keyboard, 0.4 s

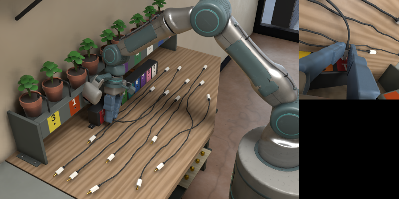R -148 850 1058, -14 95 -28, -48 -31 -82, 11. Base. Camera 886, 0 58 81, 100 -1 0

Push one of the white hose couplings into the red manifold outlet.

> a5 w4 j1 x10
